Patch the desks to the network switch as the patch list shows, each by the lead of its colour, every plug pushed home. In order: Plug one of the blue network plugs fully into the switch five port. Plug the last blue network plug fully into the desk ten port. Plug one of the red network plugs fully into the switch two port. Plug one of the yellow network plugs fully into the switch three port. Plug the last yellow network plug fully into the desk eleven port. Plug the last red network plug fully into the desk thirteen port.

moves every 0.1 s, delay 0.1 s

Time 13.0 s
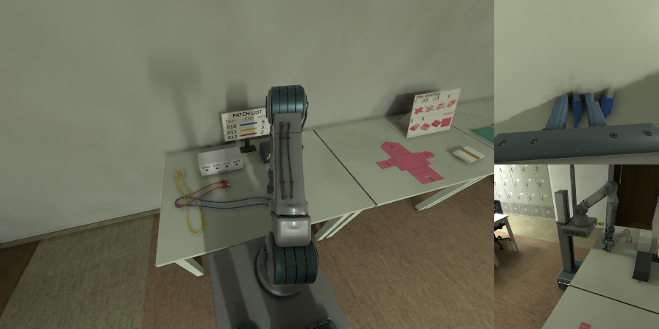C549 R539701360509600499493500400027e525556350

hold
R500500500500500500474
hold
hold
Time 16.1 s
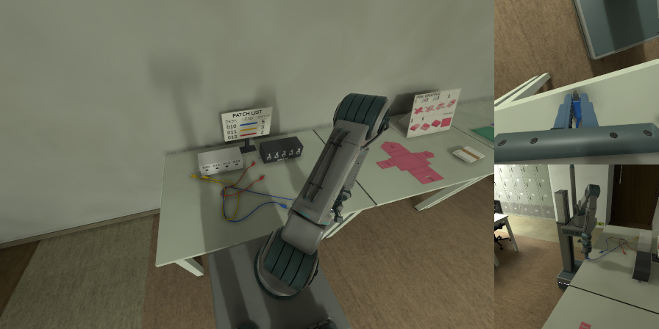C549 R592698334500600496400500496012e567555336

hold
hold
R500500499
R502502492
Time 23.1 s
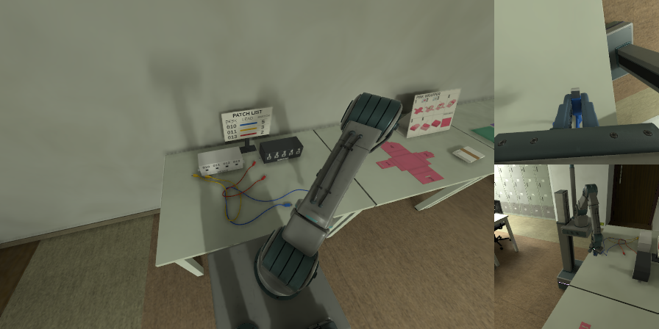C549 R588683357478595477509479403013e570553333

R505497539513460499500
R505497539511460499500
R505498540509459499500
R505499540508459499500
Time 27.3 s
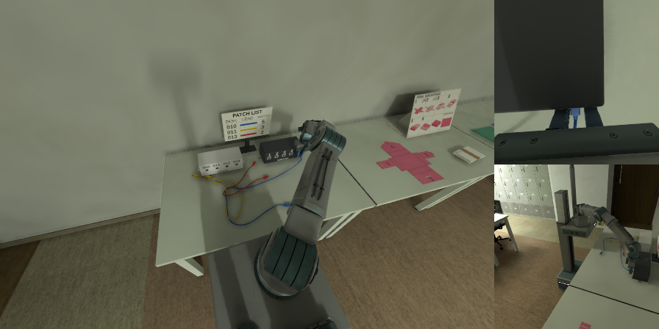C549 R584694435499600504597500526020e568595357

hold
hold
hold
hold
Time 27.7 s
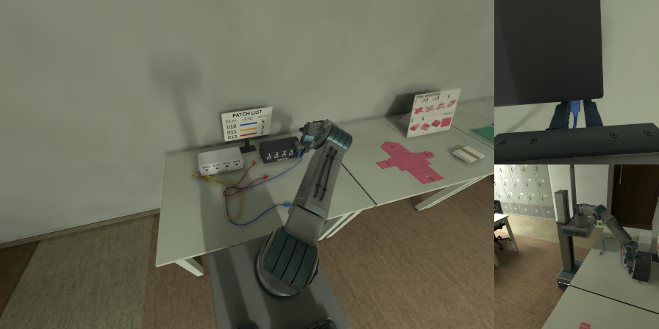C549 R585693434498600508597500525020e571591354

hold
R500500500500500500481
hold
hold
hold
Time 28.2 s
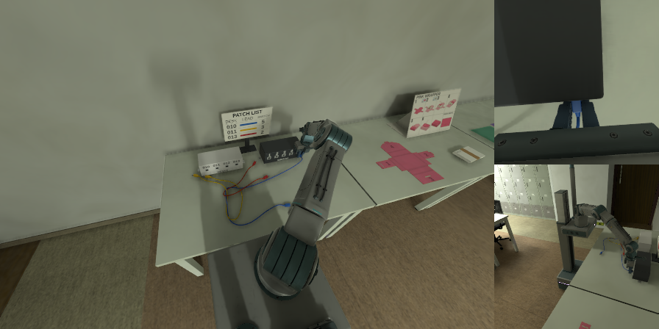C549 R585693434498600508597500525013e571591355

R500500501
R499500504
R497500509
R496500513
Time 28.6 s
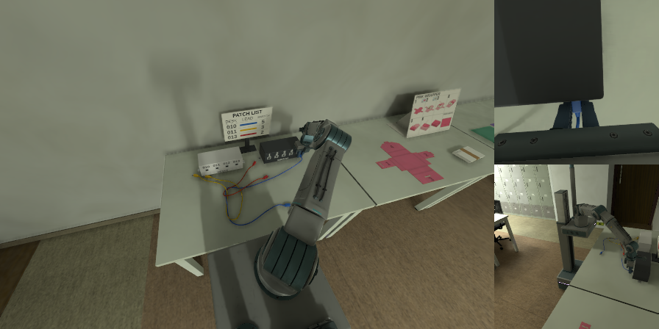C549 R585693435498600508597500525013e570592355

R496500515
R498500509
R500500503
R501500502
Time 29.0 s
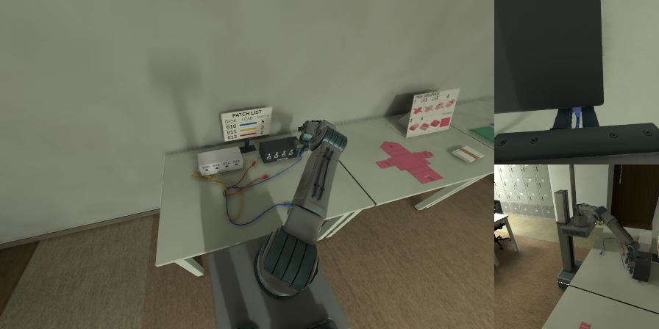C549 R584693437498600507597500525013e569594357

R500500502
hold
R499500502
hold
R499500502501499501532
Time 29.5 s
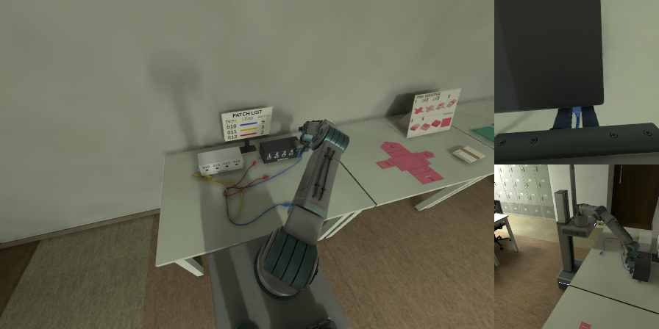C549 R584693436498600508597500525013e569593356

hold
hold
R500500500
R500498500
R501490498
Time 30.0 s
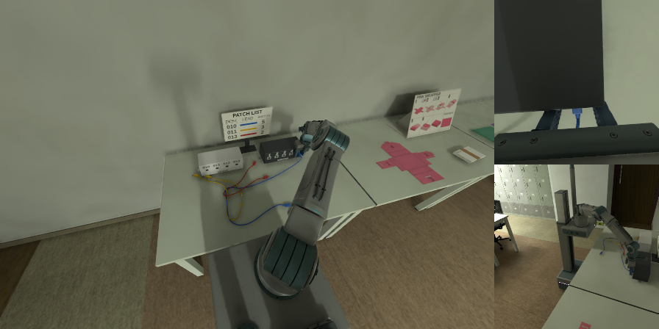C549 R584693436497600508597500526045e570593355

R500481493500502500500
R497473481500509500500e503462486
R493472468500517500500e500449481
R487481458499526500500e492446480
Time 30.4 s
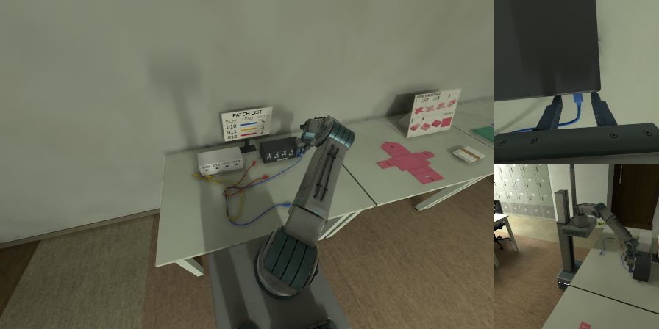C549 R584687433498600509598500520045e571585352

R482493453499532500500e484451482
R480499451499535500500
R481499449499536500500
R482499449499536500500
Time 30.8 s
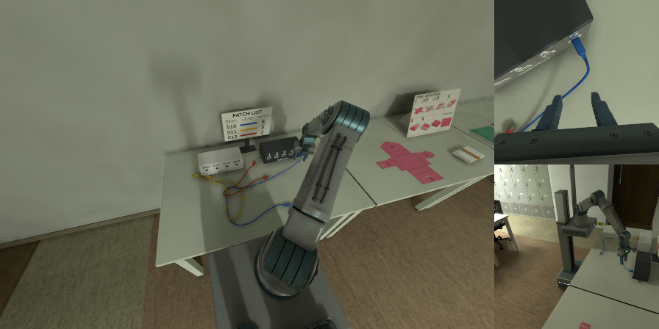C549 R578682414502600509597500477045e565564345

R482500449499536501500
R482500449499536501500
R482499449499535500500
R481499450499535500500
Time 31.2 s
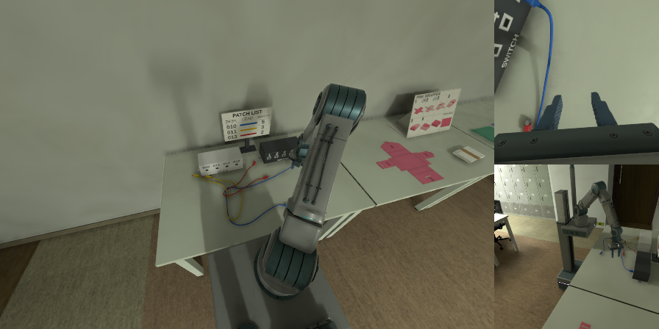C549 R570681393506600507573501431045e553551340

R481500450499535500500
R482501449499535500500
R482504449499534500500
R483517451499527500500
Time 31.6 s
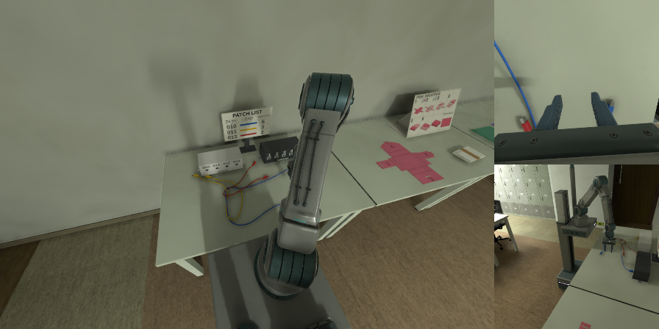C549 R562681372509600503530500404045e541543336

R485530456499518501500
R489531468499509501500
R493523481500503500500
R496512491
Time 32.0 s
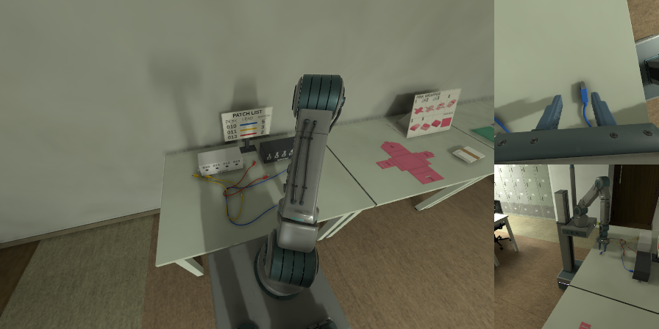C549 R556692353508600500500500400045e539548341

R498504497500500500500
R500500500
hold
hold
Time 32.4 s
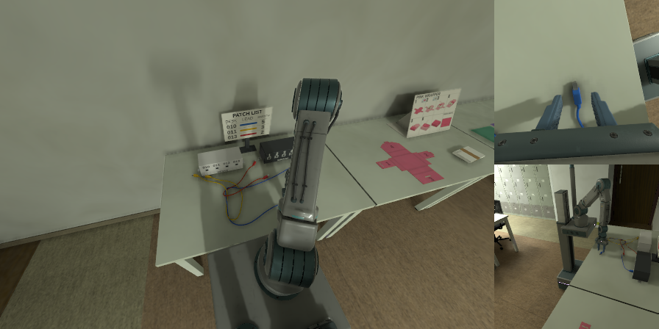C549 R555694352509600500500500400045e540548342

hold
R503506501500495500482
R506513501500492500500
R505518501500494500500
R502517501500497500500
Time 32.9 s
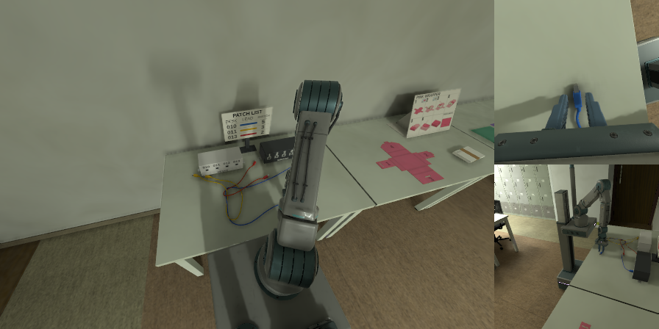C549 R556696352509600500506500400027e542551344

R500511500
hold
hold
hold
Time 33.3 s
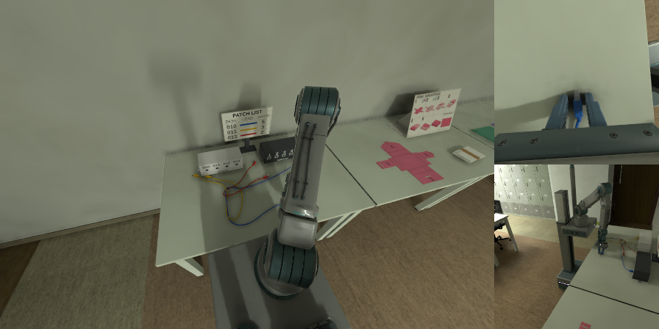C549 R557701352509600501509500400027e544555347

R500500500500500500474
hold
hold
hold
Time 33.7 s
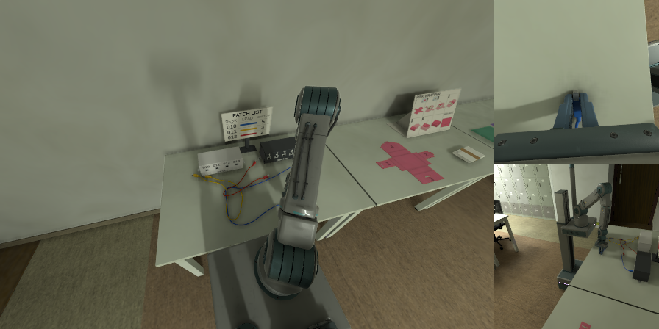C549 R557701352509600501509500400012e544555347

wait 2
R501490500500501500500
R504481500500504500500
R515477502500515500500
R528481505500527500500
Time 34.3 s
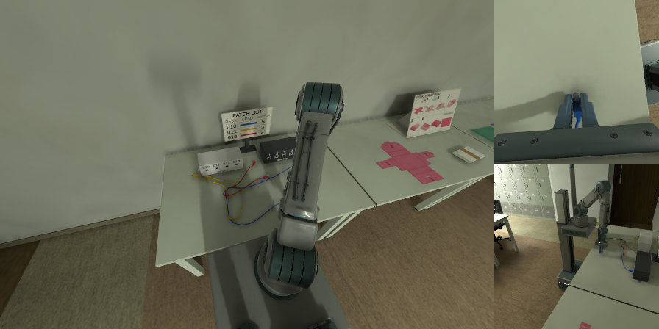C549 R558696352509600500504500400012e543552344

R537489508500535501500
R541497509500539501500
R543501509500541501500
R543502508500542500500e517512505
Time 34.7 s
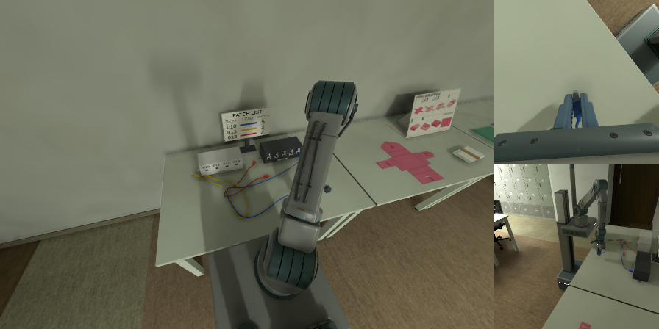C549 R574692355507600496454500411012e548549340

R541502505500541500500
R538504499500541500500
R532506487501539500500
R525509475501536500500
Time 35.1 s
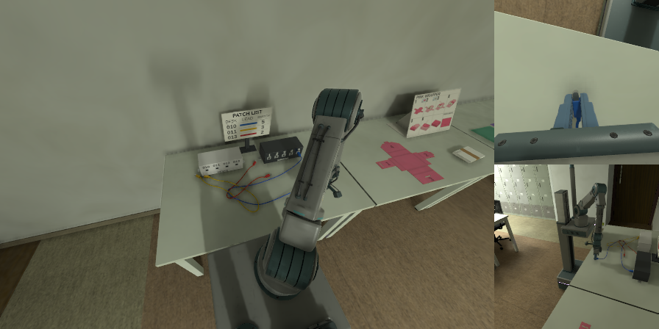C549 R592694355503600493409500459012e557555342

R514510462500530500500
R505512454500523500500
R499511453500514499500
R497509457500508500500
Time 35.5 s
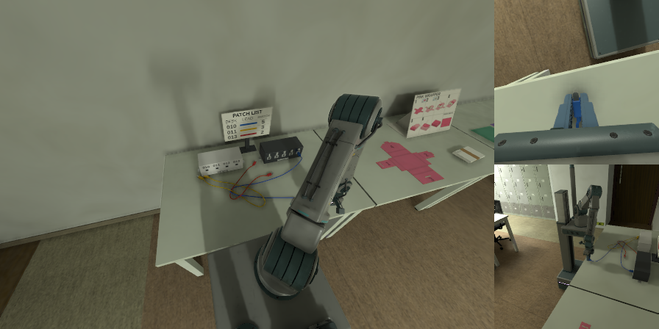C549 R595698339501600493400500492012e566556339

R497506466
R498505475
R498503487
R499501496
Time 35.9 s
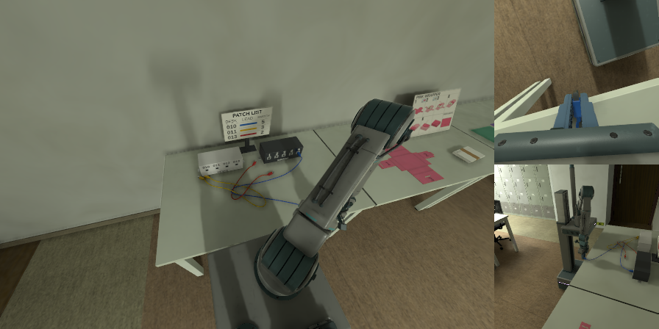C549 R594701326500600493400500496012e577556330

hold
hold
R495499498500496500500
R490498497500490500500
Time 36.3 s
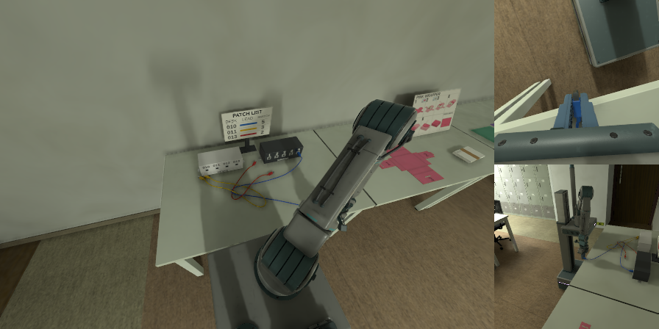C549 R594701326500600493400500495012e578556329

R485498496500485500500
R483500495500482500500
R484501496500483500500
R487501497500486500500
